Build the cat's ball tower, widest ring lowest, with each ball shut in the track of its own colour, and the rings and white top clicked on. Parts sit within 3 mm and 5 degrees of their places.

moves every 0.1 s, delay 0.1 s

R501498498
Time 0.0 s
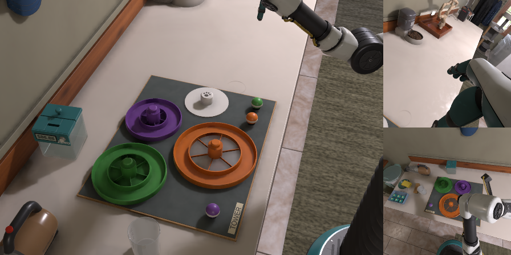C546 R546665534482596521511481597096t515488623i521606624m504606625r487607622l472604602e611676492

B500502500
B502508499
B504517498
B506525497
B507533497
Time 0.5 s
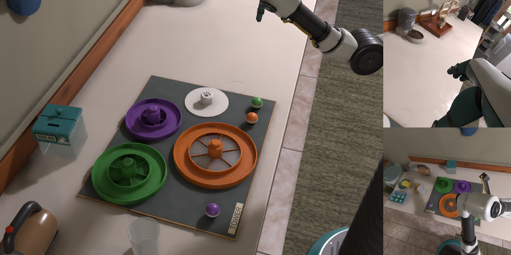C546 R545665531482596521512481598096t515488623i521606624m504606625r487607622l472604602e610676489

B509540496
B510547495
B512552494
B513557494
B514562494
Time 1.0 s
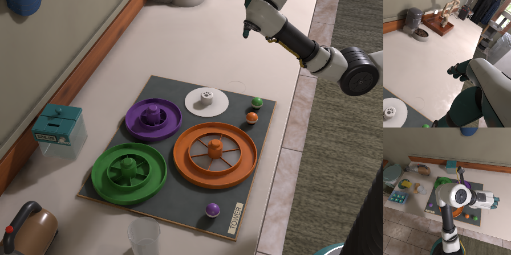C546 R534664510483596521513481597096t515488623i521606624m504606625r487607622l472604602e599676469

B514564494
B515568493
B516570492
B516570492
B515568493
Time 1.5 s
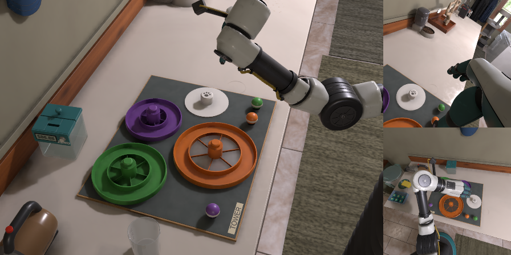C546 R518664481483596522516481597096t515488623i521606624m504606625r487607622l472604602e582676439

B515567493
B514564493
B513559494
B512556494
B511550495
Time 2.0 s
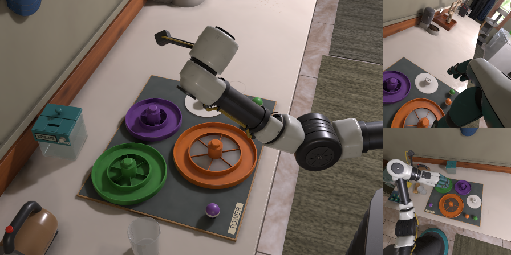C546 R502664454484596522518481596096t515488623i521606624m504606625r487607622l472604602e565676410

R502499501 B510544496
B509537496
B507529496
B504521498
B502513499
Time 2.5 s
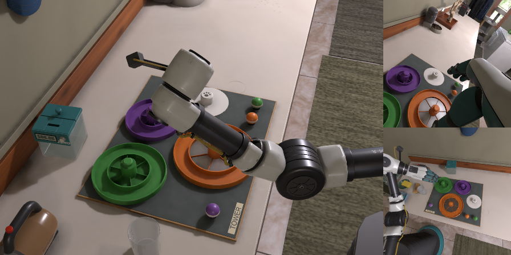C546 R491665438484596523520480596096t515488623i521606624m504606625r487607622l472604602e553676392

hold
hold
hold
hold
hold
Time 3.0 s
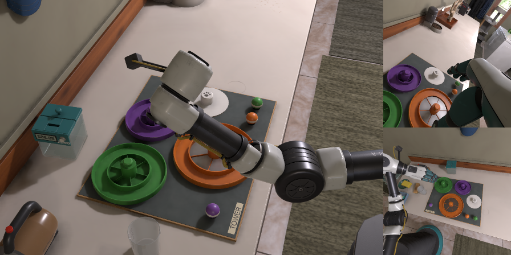C546 R491665438484596522520481596096t515488623i521606624m504606625r487607622l472604602e552676390

hold
hold
hold
hold
hold
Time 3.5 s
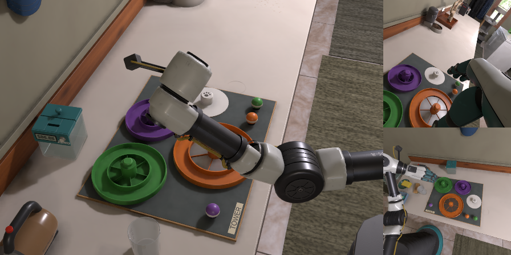C546 R491665437484596522520481596096t515488623i521606624m504606625r487607622l472604602e552676390

R501501499
R500508498e499509500
R500517498e498518500
R500526498e498527500
R500525499e498528500
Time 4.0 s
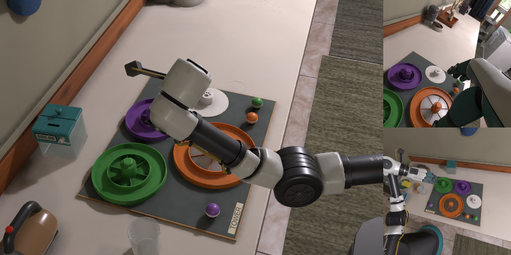C546 R491670437484596522520481596096t515488623i521606624m504606625r487607622l472604602e552680389

R501523499e497527500
R501522498e497526500
R501520498e497524500
R501518498e497522501
R501515499500500500500e496520502
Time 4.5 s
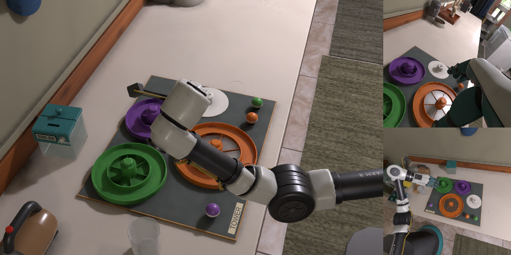C546 R491683437484596522520481596096t515488623i521606624m504606625r487607622l472604602e550694389

R502512499e495518503
hold
hold
R501496499
hold
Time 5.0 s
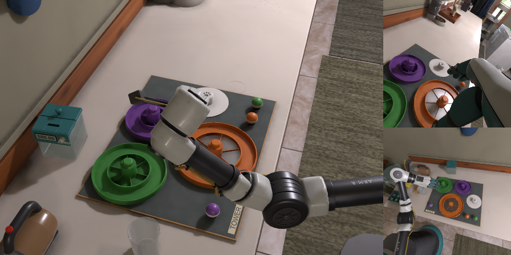C546 R491686437484596522520481596096t515488623i521606624m504606625r487607622l472604602e549700390

hold
hold
hold
Ri501500500r500494501l500499500
Ri502500500m501500500r500467498l502482507
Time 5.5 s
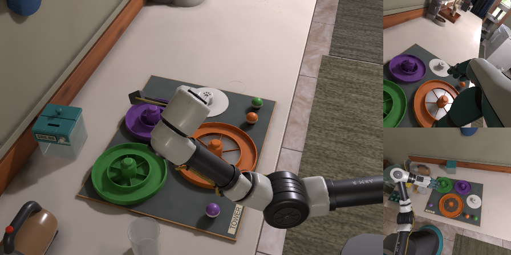C546 R491687438484596522520481596096t515488623i521606624m504606625r487607622l472604602e549700390

Rm502500500r502438474l505451500
R501499498i502500500m502500500r502444453l507437475
Rr503468451l505456455
Rl503483458
Rr500499491l500499479
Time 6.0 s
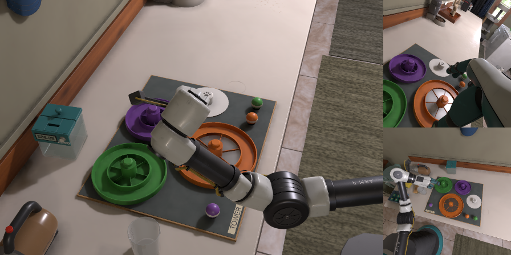C546 R491687437484596522520481596096t515488623i524605624m506606625r490540574l478538573e549700390

Rr501500498l501500496
R502500501t500510501i500486501m500489500r500501496l501501498
R504503507499501502500t500512501i500485501m500488500r500501496
R508508518498502504500t500513501i500487500m500488500
R514515532497504507500t500512500i500489500m500488500l500500499
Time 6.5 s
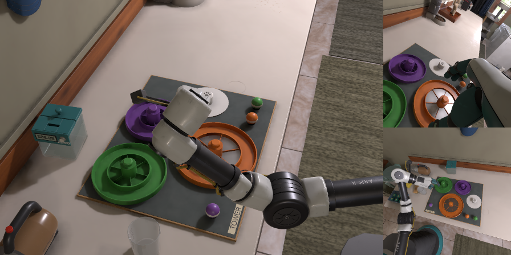C546 R492688439483596521521482596081t515498624i524592626m506596625r490540567l479539560e549701390

R520520542497505509500t500513500i500490500m500488500
R526524547498506511500t500511500i500495500m500489500
R530525546499506512500t500505500i500496500m500495500
R533526545500505513500m500499500
R535525541501505513500t501512499i499492499m500494499r500500498l500500498
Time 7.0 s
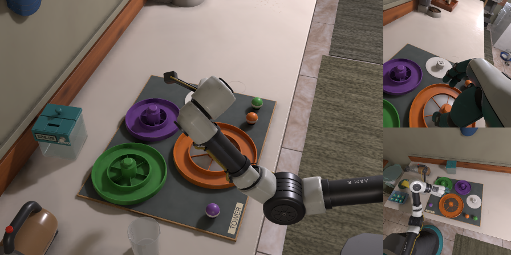C546 R502699461468593520531491595055t515512624i524581626m506582625r490540566l479539560e553716402

R538526539502505513500t500503500i500498500m500497500r500500499l500499500
R542526537503505512500t500499500i500501500m500499500r500500501
R545526534504503512500t499495500r500500501l500500501
R548526531505502512500
R550526527505501511500t500499500
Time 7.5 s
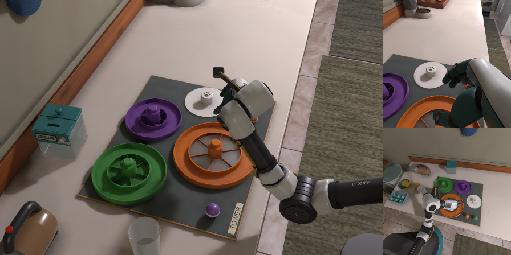C546 R521713481450583526539495592051t515514624i524580625m506580625r490540566l478539560e569738416

R550527524505499508500
R549529523504498504500
R545530522502498498500
R540528522500499493500
R533523520499500492500
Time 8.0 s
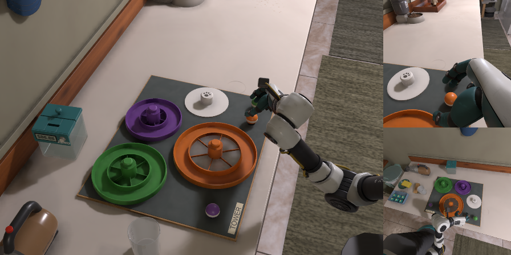C546 R544727493443577529538492592052t515513624i524580625m506580625r490540566l478539560e606755436

R523515516499501493500
R513507510500501495500
hold
R501499500500500499500
hold
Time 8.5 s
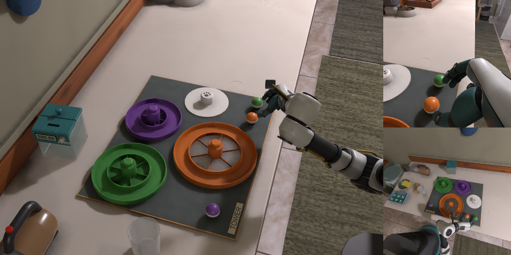C546 R553734500451582529537490592052t515513624i524580625m506580625r490540566l478539560e626751448

hold
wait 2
R500498498
R500497497
hold
hold
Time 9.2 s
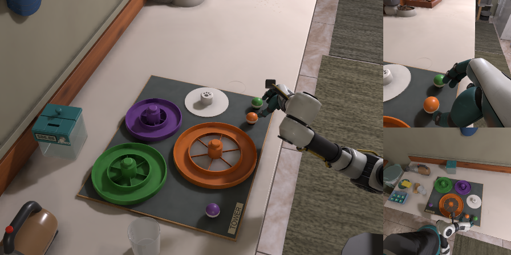C546 R553733500451582529537490592052t515513624i524580625m506580625r490540566l478539560e626751448

hold
R497504501
R494511503
R490520506
R488526508
R489526507
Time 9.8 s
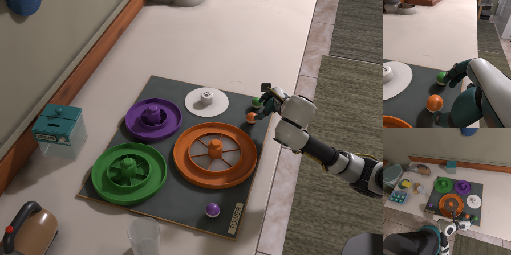C546 R550739502451582529537490592052t515513624i524580625m506580625r490540566l478539560e625752446

R492521505
R495516503
R497513501
R499508499
hold
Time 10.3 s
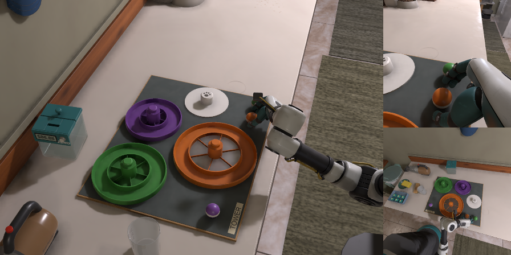C546 R547749504451582529537490592052t515513624i524580625m506580625r490540566l478539560e624756441

hold
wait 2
Rt500505500i500495500m500495500
hold
Rt500505500i500495500m500495500
Rt500504500i500495500m500495500
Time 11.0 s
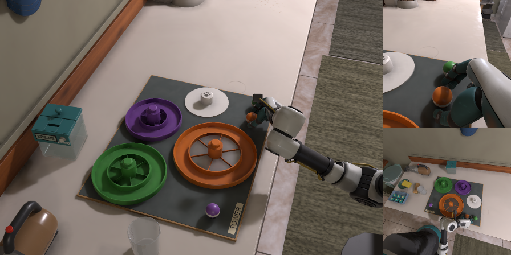C546 R547750504451582529537490592044t515517624i524576625m506576625r490540566l478539560e625756440

Rt500504500i500495500m500495500
Rt500504500i500495500m500495500
Rt500504500i500495500m500495500
Rt500504500i500501500m500495500
Rt500501500i500499500m500499500
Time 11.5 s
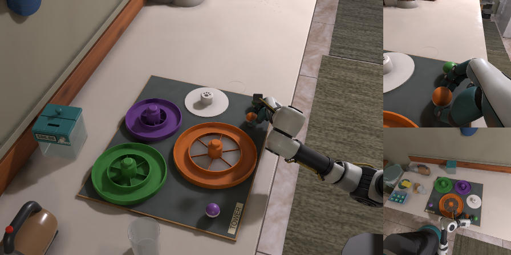C546 R547750504451582529537490592034t515521625i524570626m506569625r490540566l478539560e625756440

Rt500507499i499495499m500497499r500500499l501500499
Rt501513497i499491498m500495497r500500497l501500497
Rt501512497i499493498
R500497499t501513497i499492498m500494498r500500497
R500490499500499500500r500500497l501500497
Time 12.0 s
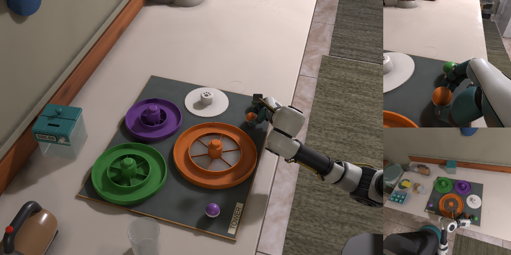C546 R547750504451582529537490592032t515523624i524570625m506569625r490540563l479539557e624756440

R498480498500498500500m500494499
R494467494501496500500t501514497r500500497
R488459489501493500500r500500497l500500498
R481462484501488500500i499492499m500493498l500500498
R475471480502483500500t501515497r500501498l500501498
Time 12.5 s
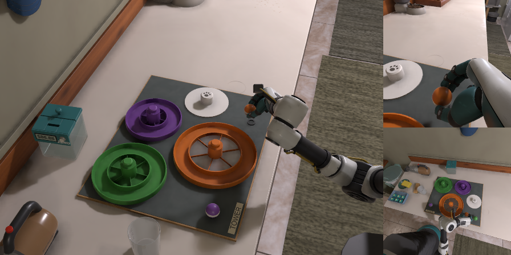C546 R544737502449582526531489595031t515523624i524570625m506568625r490540559l479539554e619754443

R470482476502481500500r500501498
R466489472502480500500i499491498l500501499
R462494469502480500500t501516497r500501499l500501499
R459497468503480500500t501516496
R459498468503480500500
